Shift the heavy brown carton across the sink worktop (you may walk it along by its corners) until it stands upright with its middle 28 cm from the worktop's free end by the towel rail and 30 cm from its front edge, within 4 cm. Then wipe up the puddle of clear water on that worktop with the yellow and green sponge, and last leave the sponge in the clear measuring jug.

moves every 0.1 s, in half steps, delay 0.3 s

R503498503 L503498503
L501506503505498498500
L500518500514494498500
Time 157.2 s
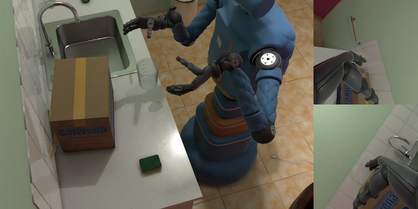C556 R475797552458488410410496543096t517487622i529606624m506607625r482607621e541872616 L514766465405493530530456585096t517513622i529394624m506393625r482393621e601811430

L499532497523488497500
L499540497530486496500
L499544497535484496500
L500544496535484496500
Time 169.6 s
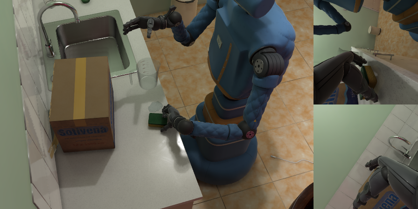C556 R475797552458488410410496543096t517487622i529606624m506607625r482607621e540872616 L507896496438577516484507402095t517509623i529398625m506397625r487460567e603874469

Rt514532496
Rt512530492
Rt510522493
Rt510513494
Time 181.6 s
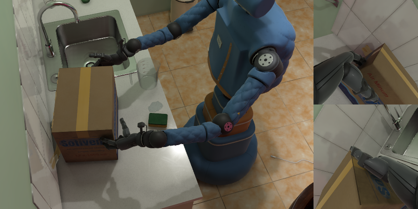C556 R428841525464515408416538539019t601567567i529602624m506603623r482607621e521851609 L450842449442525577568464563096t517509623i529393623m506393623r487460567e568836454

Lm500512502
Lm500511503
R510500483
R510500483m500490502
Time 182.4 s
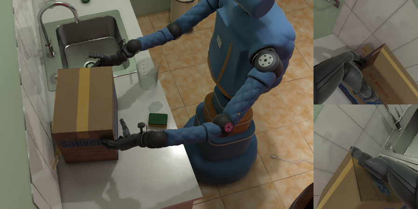C556 R428841524464515408416538539021t601567567i529603624m506605624r482607621e521851608 L450842449441526577568464564096t517509623i529395624m506395624r487460567e569836454

R539502450495484497500 L541500501504500500500m500515501
R544502443493482497500e499494488 L548500496504498500500
R548502438494480495500e492488494 L551498490503496499500m500515501
R551502433494478495500i499490504e492484494 L553498485503496497500m500515501
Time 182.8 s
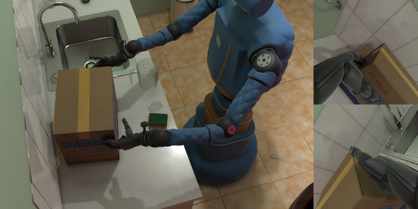C556 R429841522465516408415537539026t601567567i529608622m506611622r482609620e521851607 L454841449440526575567465566096t517509623i529393623m506393624r487460567e573838451

R551502431494478495500i499490504e497488488 L551498486503496497500
R549502437492480494500i499490504m500482504e499492482 L546500490504498500500
R543502445492482494500 L537500497504500500500i500504501
R540502452494482495500i499491503m500483503 L526500501503500499500
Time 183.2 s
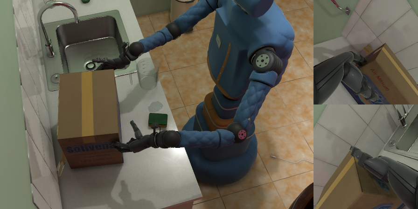C556 R434841516470516406413536534030t601567567i530612621m506615622r482612619e520850607 L464841445435526572563464569096t517509623i529395624m506395624r487460567e584841446

R535502457 L515500505
L509498509
Rm500484503
hold
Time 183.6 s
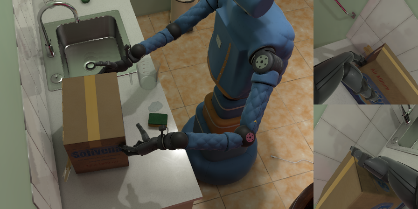C556 R437841512473516405412536531030t601567567i530612621m506615622r482612619e521850606 L470842442433526570560465571096t517509623i529395624m506396624r487460567e591842443

Li500504501
Rm500485503 Lm500513502
hold
Lm500512502
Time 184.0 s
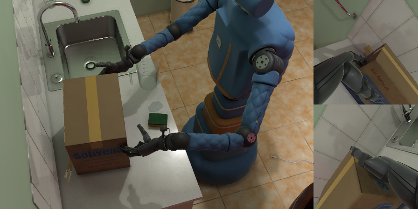C556 R438841511474516405412536530028t601567567i530610622m506614622r482611620e521850606 L471841441433526569560464572096t517509623i529396624m506396624r487460567e592842442

R522500471 L497500525
R522500466e493486490 L497500531m500512502
R527500460e492482490 L500500533504506502500m500512502
R532500455494484495500e494484489 L508500530506506501500m500512502
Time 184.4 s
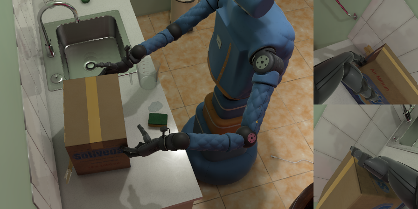C556 R438841511474515405412537530028t601567567i529610622m506613622r482611620e521850606 L471841440432526569559464572096t517509623i529396624m506396624r487460567e593842442

R541500449494480495500e498488486 L520500523506504501500
R551500442494478495500e501490483 L535500516504502500500
R559500435492476494500e499488484 L545502507504500500500m500515502e536508494
R563500430492476494500m500484503e493482486 L552502502506498501500e538508493
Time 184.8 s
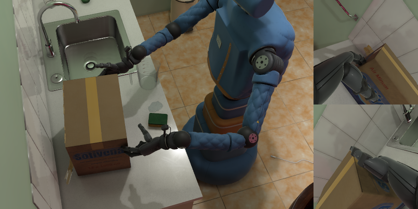C556 R439841510474516405412536530029t601567567i530611621m506614621r482611619e520848606 L472841441431526567558465573096t517509623i529392622m506391623r487460567e594842442

R562502432493476492500e494482484 L547500502506498501500
R561502435493476492500m500484503 L542500504505500498500
R555502442493476492500 L532500508505502498500
R549502446 L522500510504502500500
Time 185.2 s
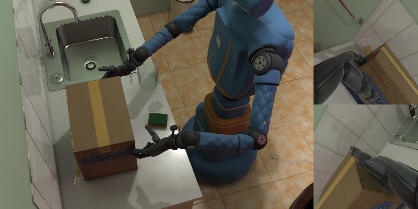C556 R443841504478516404410536526031t601567567i530613620m506616621r481613619e519847606 L481841439427526563554465577096t517509623i529392622m506391623r487460567e604843439

R544502452 L514502513
Rm500485503
hold
Lm500515502
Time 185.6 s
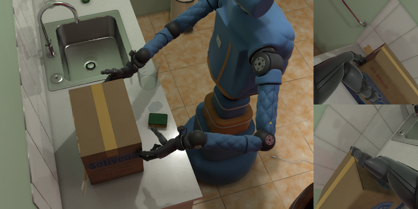C556 R447841501482516403410536523031t601567567i530613620m506616620r481613619e519846605 L487841436425526561551465578096t517509623i529392622m506391623r487460567e611841437

hold
hold
R531502466 L495500524
R532502469494484495500 Lm500515502
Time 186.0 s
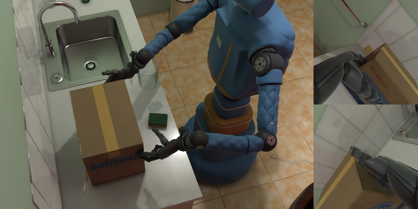C556 R448841500483516403409536522031t601567567i530613620m506616620r481613619e519846604 L488841435424526560550465579096t517509623i529392622m506392623r487460567e612841437

R533502467 L499500526
R538500465493484492500e495490491 L506500525506508501500
R545500459493482492500e493486492 L515500520506506501500m500515502
R555500453494480493500e495486491 L529502513504504500500m500515502
